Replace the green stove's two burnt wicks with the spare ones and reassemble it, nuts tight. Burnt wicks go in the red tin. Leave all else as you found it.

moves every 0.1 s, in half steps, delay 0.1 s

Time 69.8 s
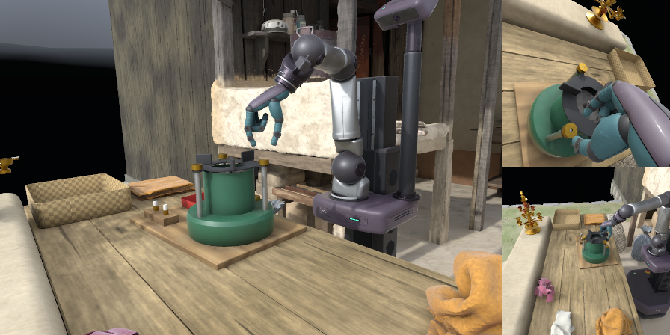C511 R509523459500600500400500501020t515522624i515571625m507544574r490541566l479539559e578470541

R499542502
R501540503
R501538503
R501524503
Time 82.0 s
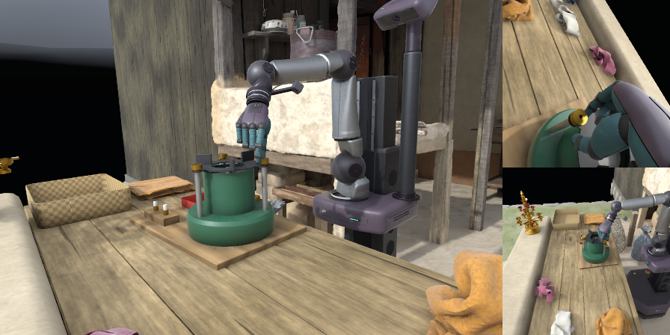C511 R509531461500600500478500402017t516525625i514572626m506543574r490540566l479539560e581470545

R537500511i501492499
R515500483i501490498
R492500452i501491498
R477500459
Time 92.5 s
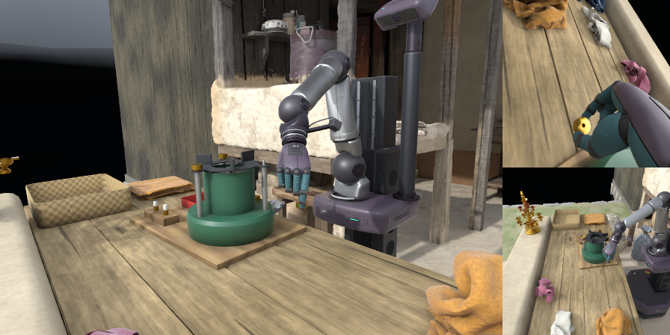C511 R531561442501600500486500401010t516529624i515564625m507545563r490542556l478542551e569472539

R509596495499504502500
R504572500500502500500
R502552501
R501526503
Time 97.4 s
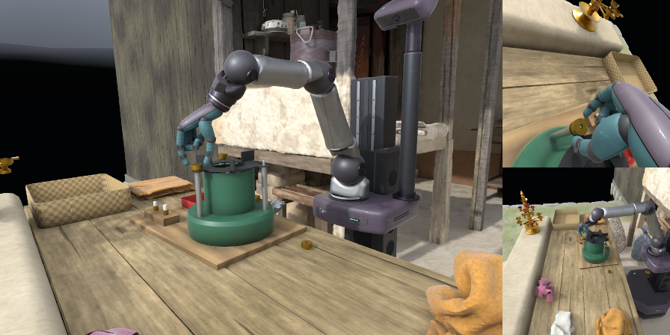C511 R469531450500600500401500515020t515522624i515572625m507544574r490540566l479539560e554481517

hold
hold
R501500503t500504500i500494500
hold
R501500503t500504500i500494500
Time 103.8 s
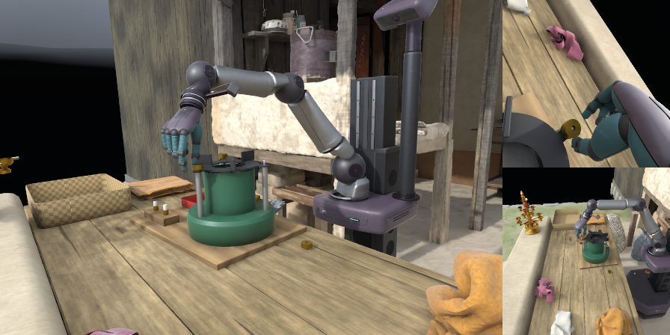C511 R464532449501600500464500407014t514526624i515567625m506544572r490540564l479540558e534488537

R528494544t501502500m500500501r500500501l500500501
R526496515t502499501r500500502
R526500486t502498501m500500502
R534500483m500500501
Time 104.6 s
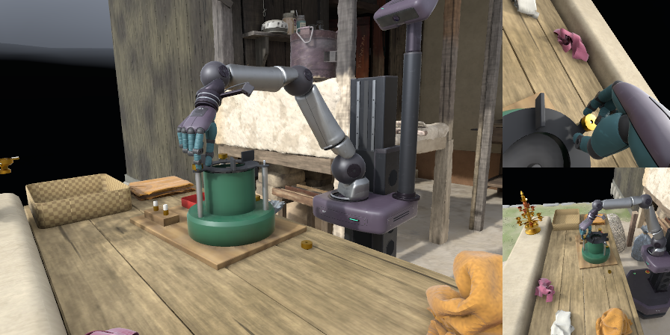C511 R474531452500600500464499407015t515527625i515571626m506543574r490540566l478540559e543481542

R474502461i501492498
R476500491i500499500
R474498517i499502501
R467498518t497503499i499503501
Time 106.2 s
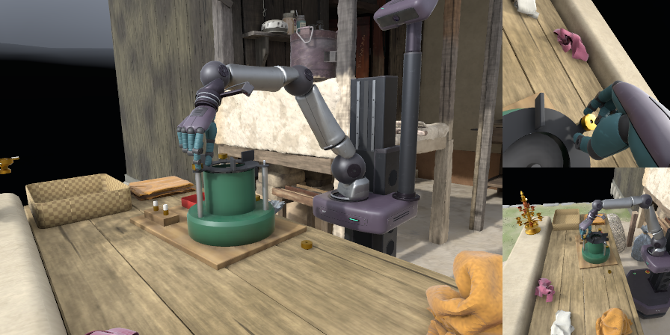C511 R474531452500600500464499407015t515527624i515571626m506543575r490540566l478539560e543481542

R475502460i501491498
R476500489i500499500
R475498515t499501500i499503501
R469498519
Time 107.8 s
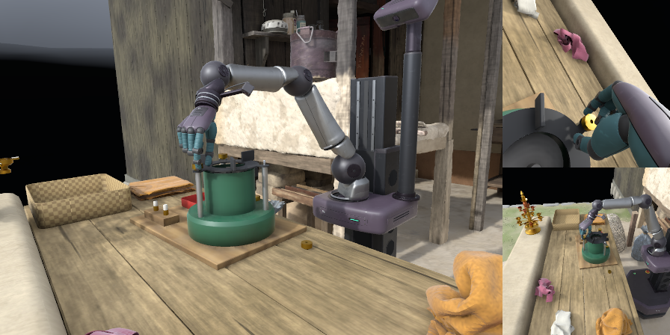C511 R474531452500600500464500407016t515527624i515571626m506543575r490540566l478539560e543482542

R475500460i501491498
R476500491i500499500
R475498515i500502501
R467498518i500503501
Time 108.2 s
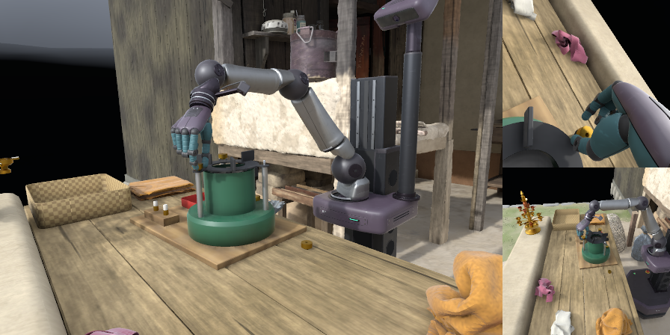C511 R470531448500600500465500406016t519524625i515565625m506543575r490540566l478539560e538485538

R460500506t496504499
R460500492t494506499
R472500489t495509499
R486498491t498509499
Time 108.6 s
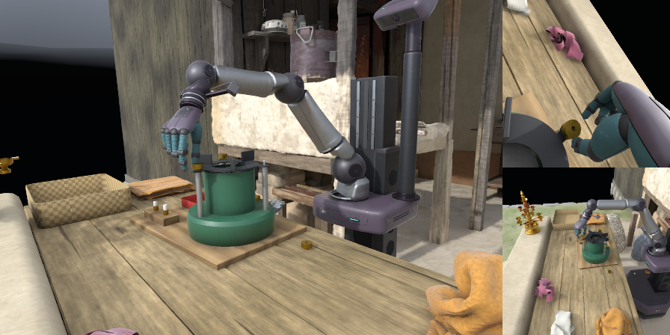C511 R463532447500600500464500407014t513526624i515567625m506543575r490540566l478539560e533489536

Rt501503500
Rt502498500
hold
R506500507
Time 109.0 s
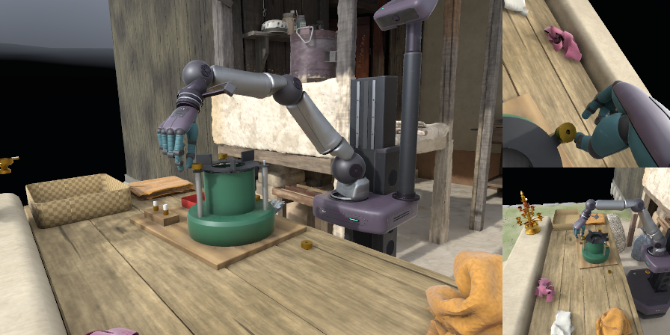C511 R463531447500600500464500407013t514527624i515567625m506543575r490540566l478539560e533489535

R519498535
R532498559
R534496545
R530498512
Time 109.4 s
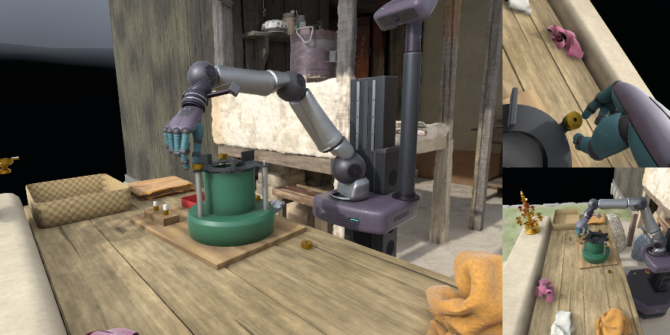C511 R467531454500600500464500407014t515526624i515568626m506543575r490540566l478539560e538484541

R529498485
R537500482
R544498496i501495499
R540498508i501493499
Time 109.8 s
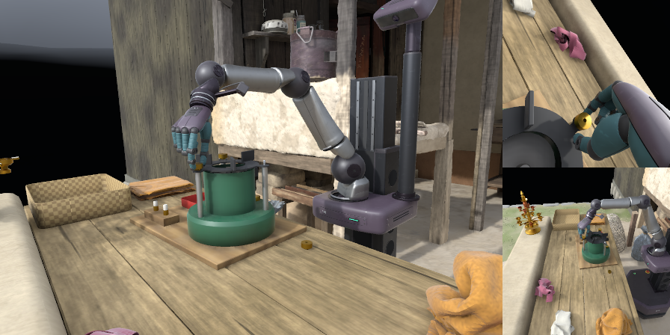C511 R472531452500600500464500407017t515526624i514573626m506543575r490540566l478539560e542482542

R515498483i501491498
R486498454i501491498
R475502460i501493499
R476500491i500500501
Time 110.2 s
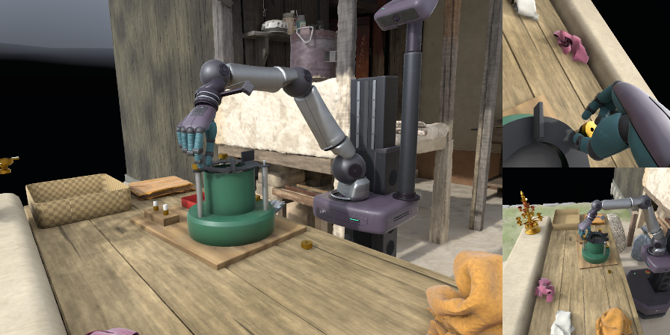C511 R472531447500600500465500406013t515526624i516564624m506543575r490540566l478539560e539484538

R476498518i499503501
R469498519
R460498506t496502500
R460500497t495504500i500501500
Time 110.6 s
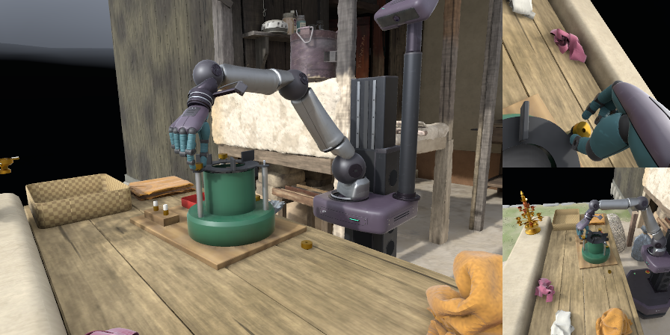C511 R468531449500600500464500407019t518521625i515566625m506543575r490540566l478539560e537486538

R484500521t495507499
R515498549t497509499e520480542
R528494544t500504499
R527496513t501500500
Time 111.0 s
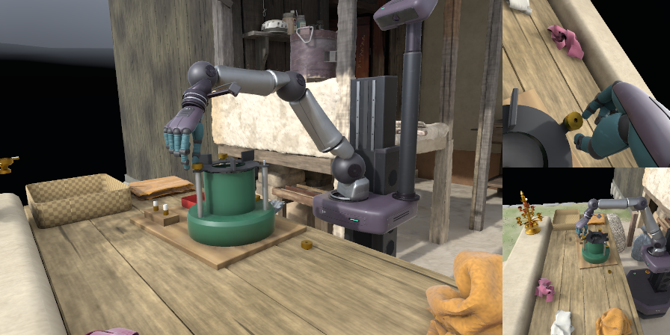C511 R467531454500600500464500407012t513528624i515568626m506543575r490540566l478539560e538484542

R528500487t502498500
R537500482
R544500496i501495499
R541500506
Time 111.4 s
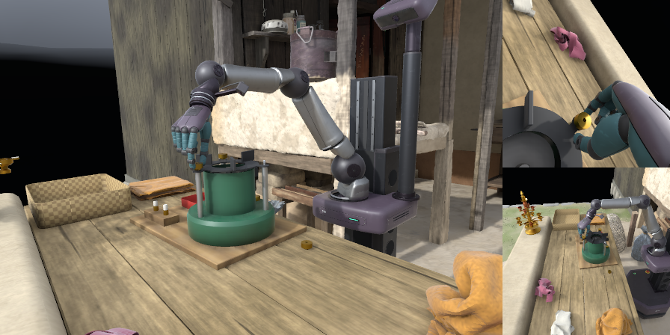C511 R472531452500600500464500407017t515526624i514573626m506543575r490540566l478539560e541482542

R517498483i501491499
R488498455i501490498
R475500460i501493499
R476500489i500501500
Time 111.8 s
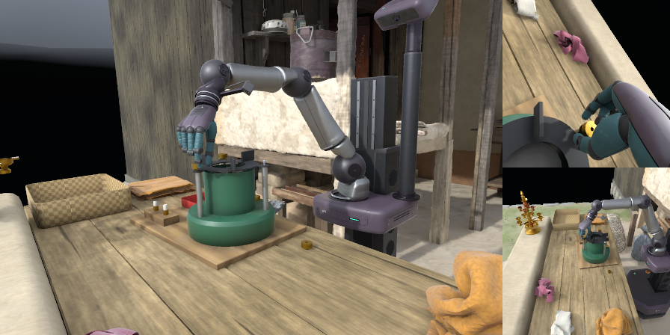C511 R472531447500600500464500407012t515526624i516564624m506543575r490540566l478539560e539484539

R477498516
R468498521i499503501
R460500506t496502500
R460500497t495504499i500501500
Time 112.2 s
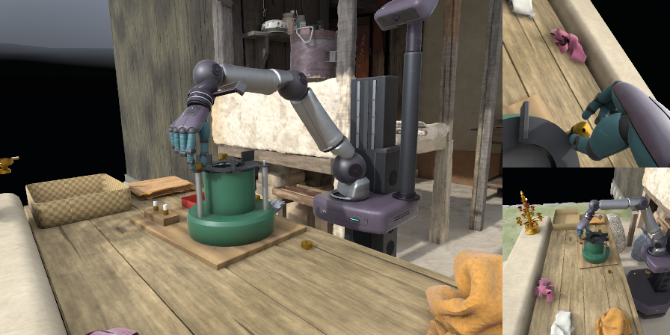C511 R467531449500600500464500407019t518521625i515567626m506543575r490540566l478539560e536486538

R486500520t494507499
R515498549t497509499
R528494544t499506499
R527496513t502500500
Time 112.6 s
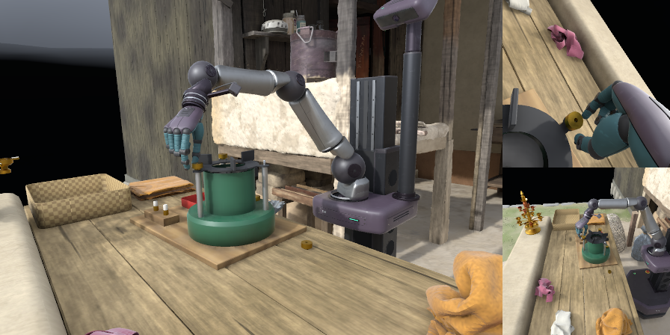C511 R467531454500600500464500407012t513529624i515568625m506543575r490540566l478539560e538484542

R526500486t502498500i500499500
R534500483i501496500
R544500496
R543498507i501493499
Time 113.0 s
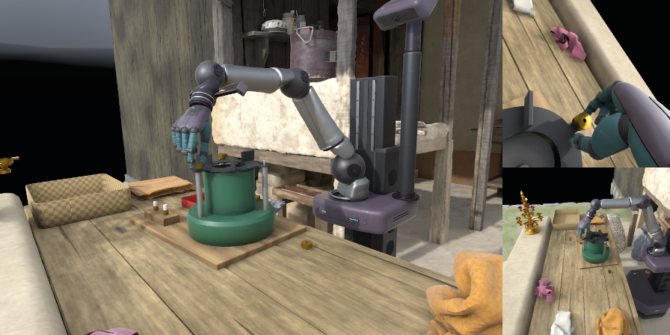C511 R472531452500600500464500407016t514527624i514573626m506543575r490540566l478539560e541482542

R517498483i501491498
R488498455i501490498
R474502461
R476500491i500501500
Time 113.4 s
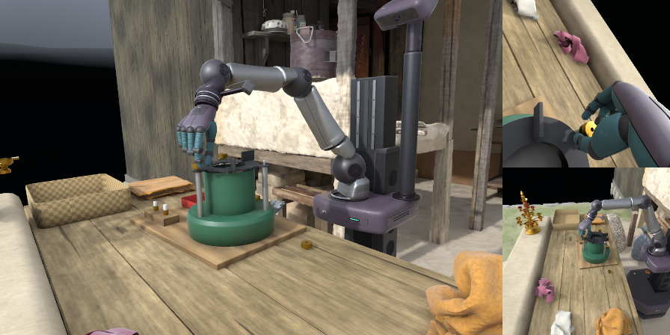C511 R472531447500600500464500407012t515526624i516564625m506543575r490540566l478539560e539484538

R477498516i499503501
R469498519
R460500506
R460500497t495504499i500501500
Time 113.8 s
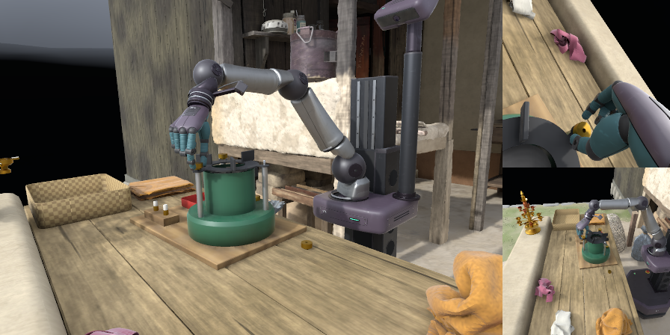C511 R468531449500600500464500407019t518521625i515567626m506543575r490540566l478539560e537486538

R484500521t495507499
R515498549t497509499
R528494544
R527496513t501500500
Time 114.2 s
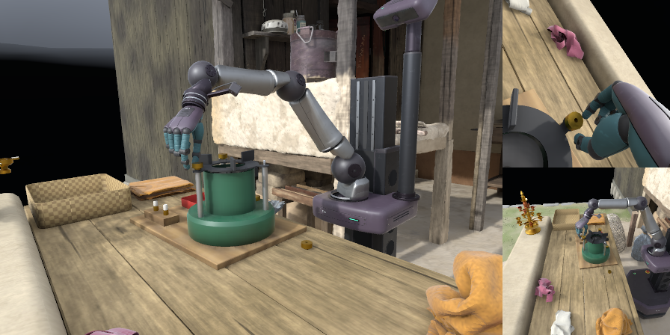C511 R467531454500600500464500407012t513529624i515568626m506543575r490540566l478539560e538484541

R526498486t502498500
R534500483
R543498498i501495499e521486512
R543498507
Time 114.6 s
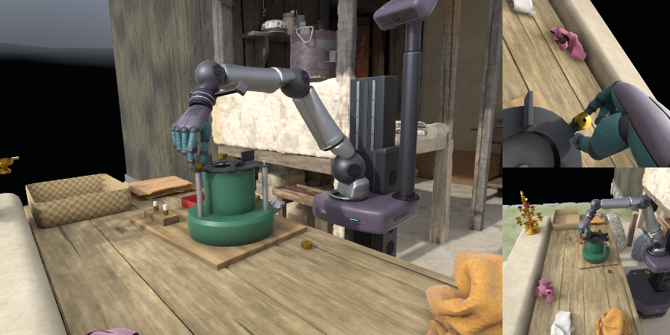C511 R472531452500600500464500407016t515527624i514573626m506543575r490540566l478539560e541482542

R517498483i501491498
R489498453i501490498
R474500461i501493499
R476500489i500500501
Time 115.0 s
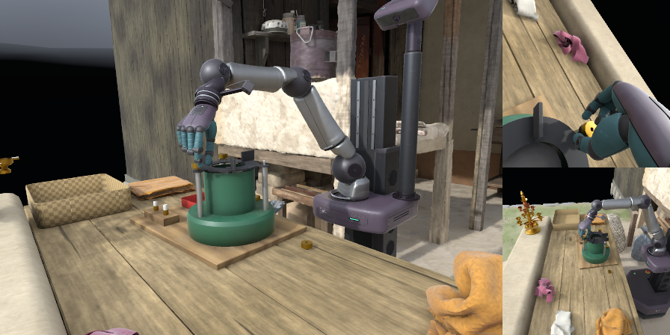C511 R472531447500600500465500407012t515526624i516564624m507543575r490540566l478539560e539484539

R477496516i500503501
R469496519i499504501
R460498506t496502500
R462500496
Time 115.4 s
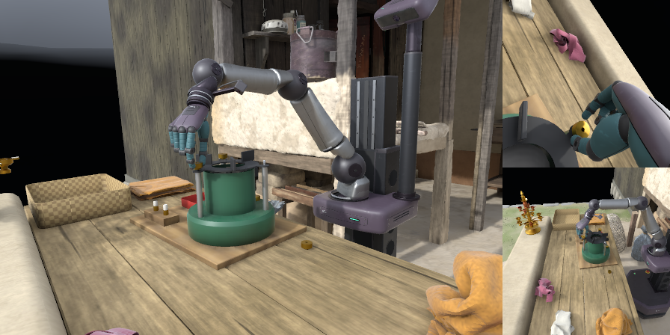C511 R467530449500600500464500407018t515522625i515567626m506543575r490540566l478539560e536486538

R489500519t498506499
R517498550t501505499
R528494544
R525496512t501500500
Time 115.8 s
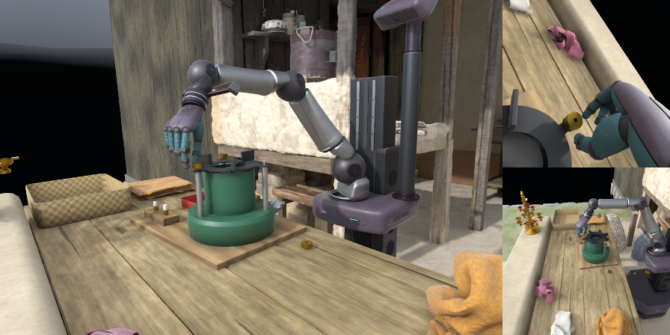C511 R467530454500600500464500407013t514528624i515568626m506543575r490540566l478539560e538484542

R519500482t501499500
R516502475i501496499
R509500485i501495499
R503500493i501496499
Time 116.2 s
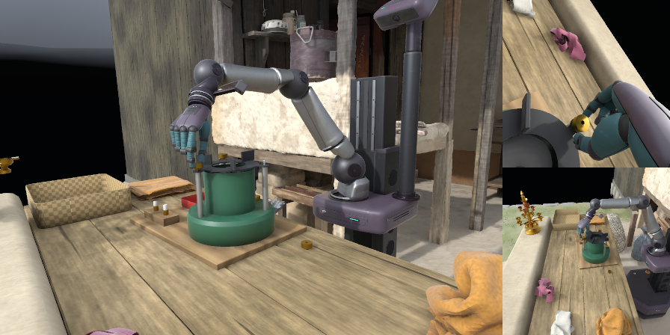C511 R470531451500600500464500407014t515527624i515568625m506543575r490540566l478539560e539484540

Ri500498500
Ri499500500
Ri500501500
Rt500503500i500495500
R501500503
Rt500503500
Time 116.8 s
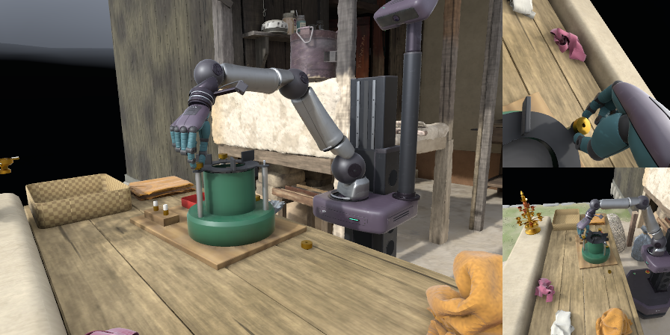C511 R470531450500600500464500407012t515528624i515566626m506543575r490540566l478539560e539484540

Rt501502500i501497499m500500499
Rt501506499i501493498m500500497r500500498l501501498
Rt501510497i502488496r500500497
Rt501510497m500500497l501501497
R502500501t501511497i502488496m500500497r500500497
Ri502488497m500500497r500500497l500500498
Rm500500497l500500498
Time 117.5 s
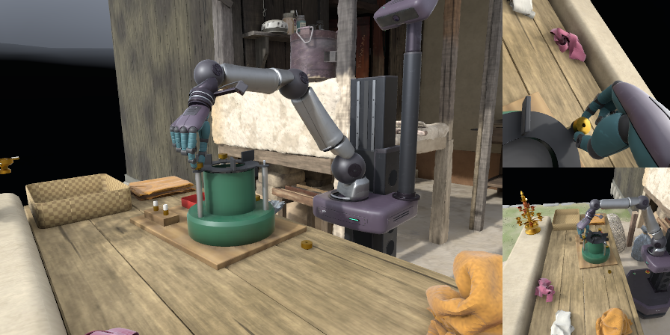C511 R470531450500600500464500407010t515529624i515564625m507544570r490540562l479540556e539484540

Rm500500497r500500497l500500498
R501498503
R501496503500494500500m500500497r500501497l500501498
R501494503500470500500
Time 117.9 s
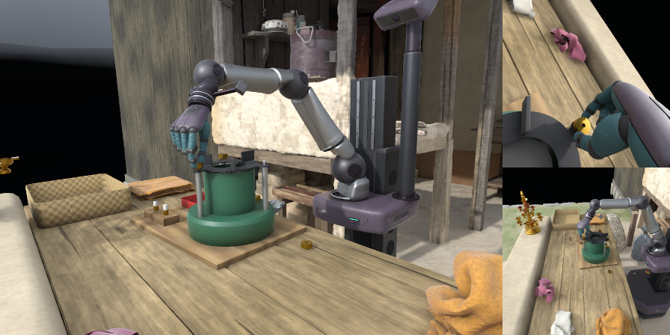C511 R470531450500600500465500406010t515529624i516564626m507544567r491540559l479540554e538484540

R502494501500444500500m500500497l500501498
R502494501500424500500m500501498r499501498l500501498
R501496503500422500500
R501498503500444500500
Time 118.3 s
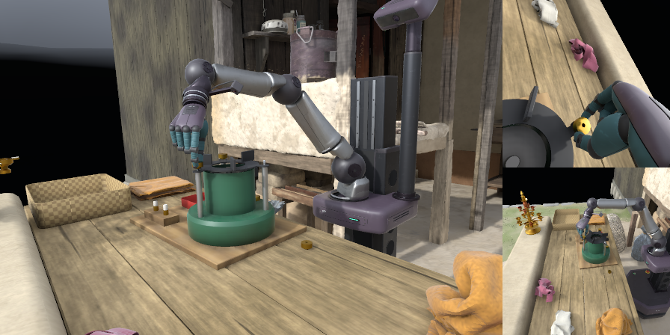C511 R470530450500600500498500400010t515529624i516564626m507544563r490542556l478541552e528492538

hold
R504498502500490500500
hold
hold
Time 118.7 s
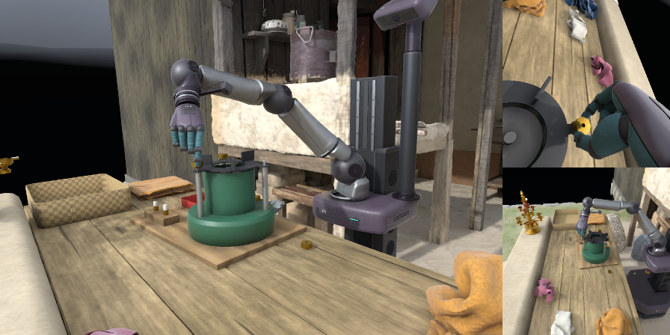C511 R470530450500600500516500401010t515529624i516564626m507545563r490542556l478542551e525496536

R501478503
R500460504
R492448516500504500500
R480452533500508500500
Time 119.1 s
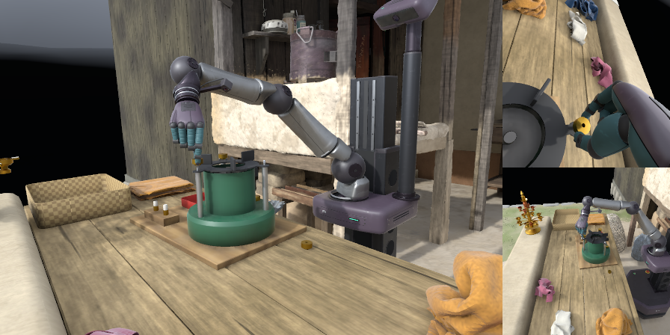C511 R469526451500600500516500401010t515529624i516564626m507545563r490542556l478542551e525496535

R462476562500512500500
R447502586500516500500
R437526601500518500500e491504562
R434538604500520500500
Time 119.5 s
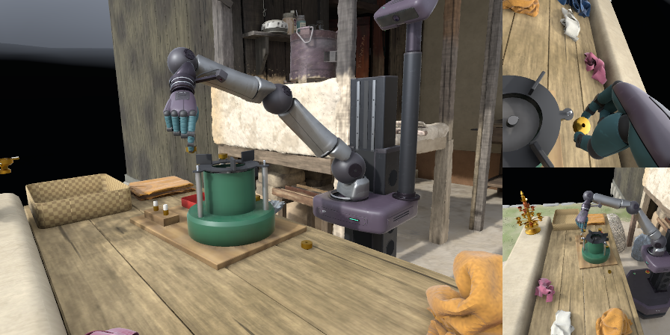C511 R462523462500600500509500400010t515529624i516564626m507545563r490542556l478542551e525495541

R437548603500520500500
R437554601500520500500
R438558599500520500500
R438560599500520500500
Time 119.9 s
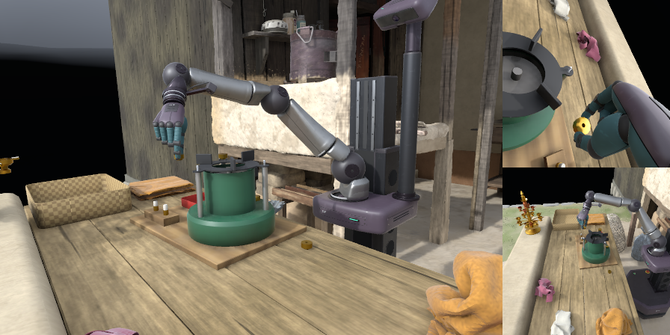C511 R451532480500600500496500400010t515529624i516564626m507545563r490542556l478542551e523497552

R439562597500518500500
R440562596500518500500
R441566594500518500500
R443568595502518501500
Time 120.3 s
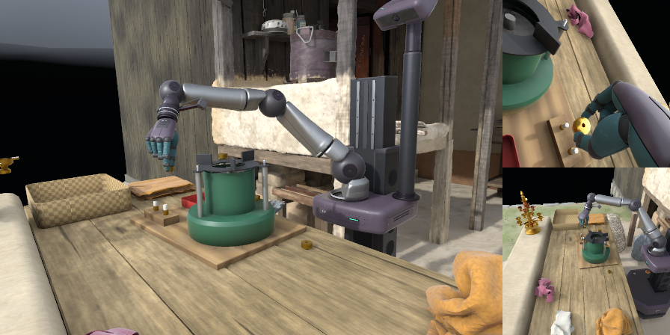C511 R440543497500600500485500401010t515529624i516564626m507545563r490542556l478542551e521501559

R443570593502518501500
R444572591501518503500
R445576589499518502500
R447578586499518502500
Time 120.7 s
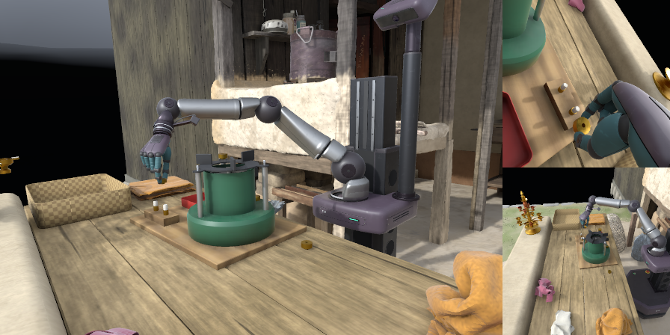C511 R429556513500600500474500403010t515529624i516564626m507545563r490542556l478542551e518507566

R451580576500516500500
R459580565500514500500
R473570543
R488556525e489530519
